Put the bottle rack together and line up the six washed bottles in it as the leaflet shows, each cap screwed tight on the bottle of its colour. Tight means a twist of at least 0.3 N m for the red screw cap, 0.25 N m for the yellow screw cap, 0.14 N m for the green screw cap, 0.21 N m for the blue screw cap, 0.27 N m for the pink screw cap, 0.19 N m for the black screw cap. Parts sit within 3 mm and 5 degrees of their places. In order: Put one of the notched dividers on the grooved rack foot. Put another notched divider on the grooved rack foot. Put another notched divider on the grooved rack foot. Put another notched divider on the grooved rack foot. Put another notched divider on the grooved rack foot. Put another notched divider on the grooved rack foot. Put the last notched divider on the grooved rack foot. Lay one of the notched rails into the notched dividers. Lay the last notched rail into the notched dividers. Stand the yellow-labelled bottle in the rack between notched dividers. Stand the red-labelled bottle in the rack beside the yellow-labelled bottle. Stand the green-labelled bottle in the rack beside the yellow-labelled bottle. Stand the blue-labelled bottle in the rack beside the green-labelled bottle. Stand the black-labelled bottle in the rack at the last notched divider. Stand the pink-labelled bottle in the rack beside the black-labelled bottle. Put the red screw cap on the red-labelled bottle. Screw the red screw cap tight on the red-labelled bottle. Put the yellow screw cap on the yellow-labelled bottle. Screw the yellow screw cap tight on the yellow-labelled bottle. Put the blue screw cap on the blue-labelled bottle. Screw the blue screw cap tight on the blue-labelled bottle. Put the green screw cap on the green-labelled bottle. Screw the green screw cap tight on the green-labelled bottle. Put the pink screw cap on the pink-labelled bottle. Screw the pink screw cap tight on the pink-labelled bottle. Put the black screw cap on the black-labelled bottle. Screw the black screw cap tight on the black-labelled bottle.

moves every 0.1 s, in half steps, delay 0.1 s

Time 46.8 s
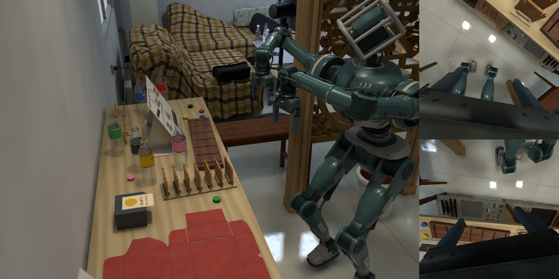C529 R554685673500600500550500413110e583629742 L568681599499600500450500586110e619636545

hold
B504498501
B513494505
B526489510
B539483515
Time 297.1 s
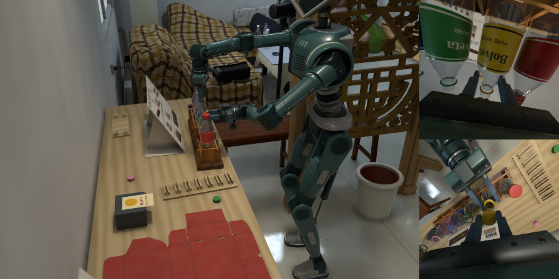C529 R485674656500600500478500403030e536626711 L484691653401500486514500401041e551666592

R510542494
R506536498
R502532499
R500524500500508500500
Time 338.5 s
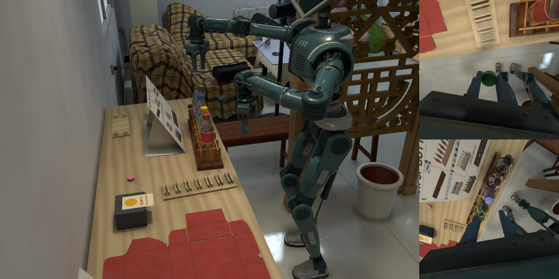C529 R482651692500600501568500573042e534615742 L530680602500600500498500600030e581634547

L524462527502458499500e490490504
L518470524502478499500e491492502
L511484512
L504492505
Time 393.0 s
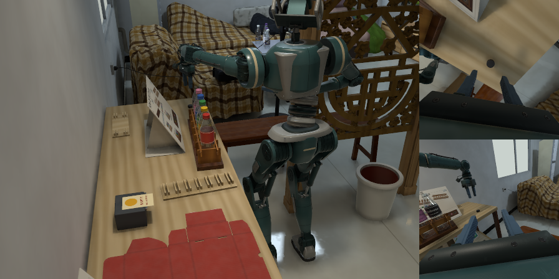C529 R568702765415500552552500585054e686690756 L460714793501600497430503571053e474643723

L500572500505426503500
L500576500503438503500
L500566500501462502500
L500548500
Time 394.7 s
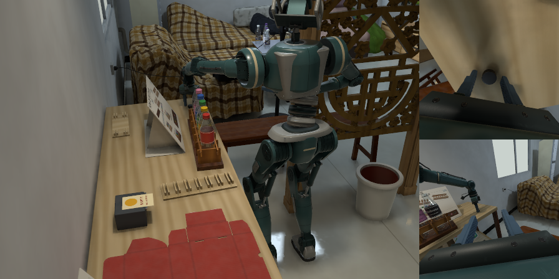C529 R568702765415500552552500585054e686690756 L461742795500600500406500534053e481659728

L500500500
L500500500500500500460
L500500500500500500460
L500500500500500500460
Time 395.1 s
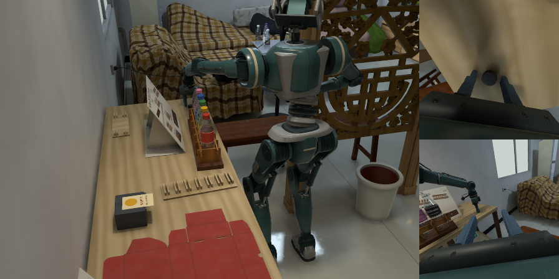C529 R568702765415500552552500585054e686690756 L461742795500600500406500534043e481659728

L500500500500500500462
hold
hold
hold
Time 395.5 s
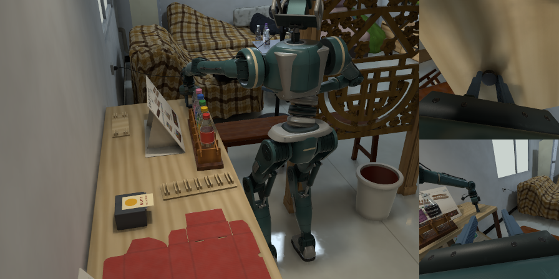C529 R568702765415500552552500585054e686690756 L461742795500600500406500534030e481659728

hold
L500482500
L503460500500502500500
L513434502500520500500
L530420503500542500500
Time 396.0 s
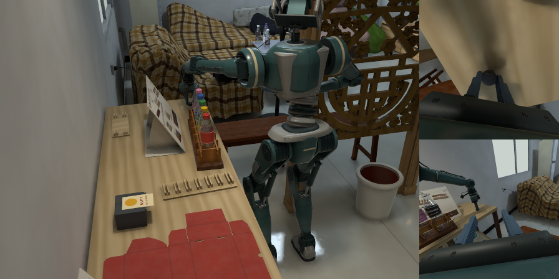C529 R568702765415500552552500585054e686690756 L462734795500600500408500539030e478654726

L546414507500564500500e483442486
L559416507499576498500e491448489
L566416509499582498500e496454495
L567416510499582498500e502458499
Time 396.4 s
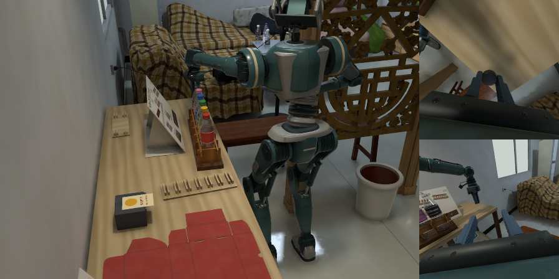C529 R568702765415500552552500585054e686690756 L473716796500600500440499580030e475643724

L569418509499582498500e507458505
L569418509500582500500e508458503
L569418509500584500500e512462508
L569418509499584498500e518462511
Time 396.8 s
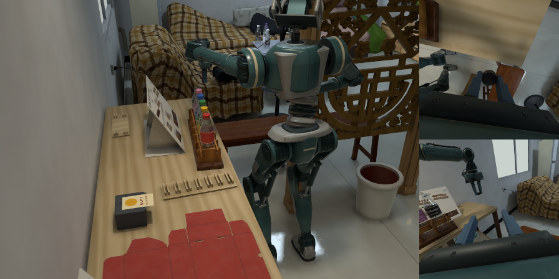C529 R568702765415500552552500585054e686690756 L490696798499600501504499600030e477634724

L569418512499582498500
L567418510500580500500
L563424508500574500500
L555432508500562500500
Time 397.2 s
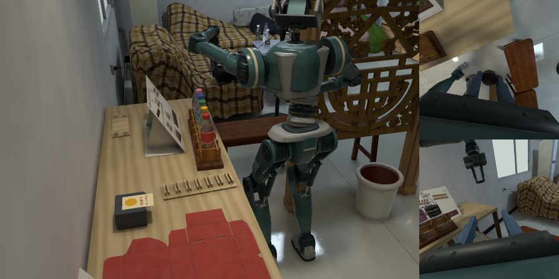C529 R568702765415500552552500585054e686690756 L502681800500600501552500585030e481627728

L541448507499540498500
L528462505499520498500
L514480501500506500500
hold
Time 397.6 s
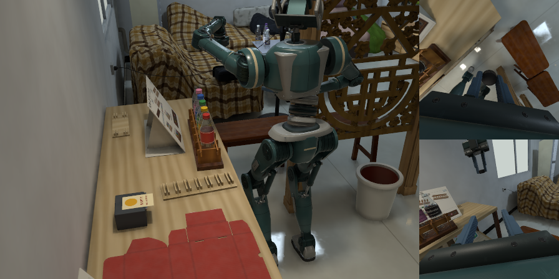C529 R568702765415500552552500585054e686690756 L509673801500600500568500574030e485624730

hold
L498502501
B499501501
B492503509
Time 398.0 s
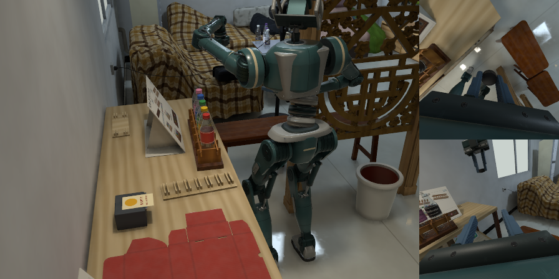C529 R568702765415500552552500585054e686690756 L508673800500600500567500574030e485624730

B479508525
B465514542
B454518555
B447520563
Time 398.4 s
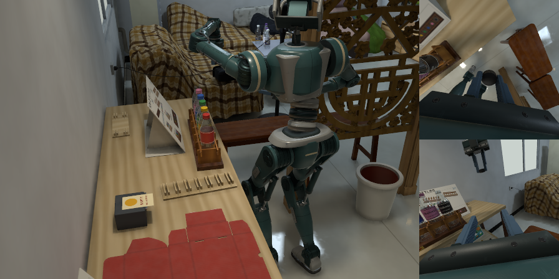C529 R558702748410500543543500590054e677690752 L495673777500600500559500581030e480624704

B445520565
B449519560
B458516550
B471511536
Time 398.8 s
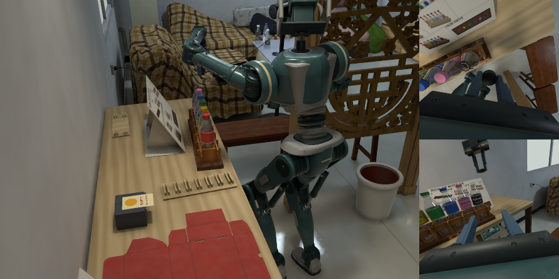C529 R547702717404500526526500596054e663690743 L480673735500600501544499590030e477624661

B486506518
hold
hold
hold
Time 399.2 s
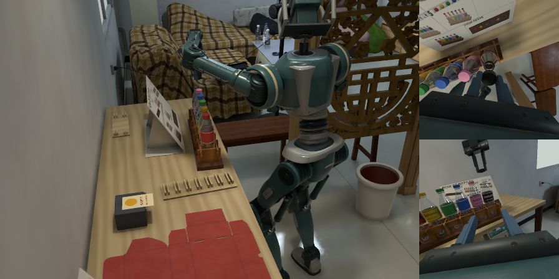C529 R545702713403500523523500597054e661690741 L478673729500600500541500591030e477624653

hold
hold
hold
hold
R484496506500498500500 L492500499
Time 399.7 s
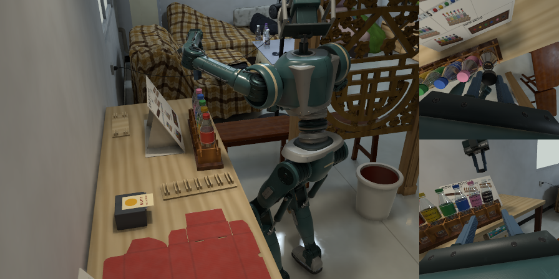C529 R545702713403500523523500597054e661690741 L478673728500600500541500591030e477624654

R461492513500494500500 L483500499
R435484523500484503500 L485500498
R417478533500476503500
R411474544498470504500 L500500500
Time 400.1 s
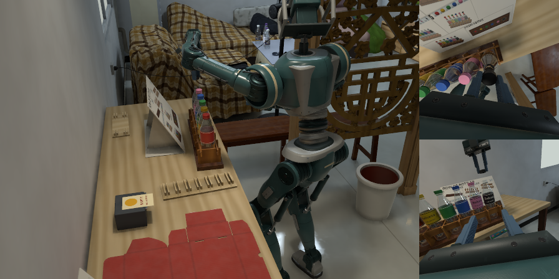C529 R533699717401499513513500599054e653688745 L475673728500600500541500591030e477624653

R413478549498468504500e454476527
R428484545498472501500
R441486536500478500500
R449486526501480502500
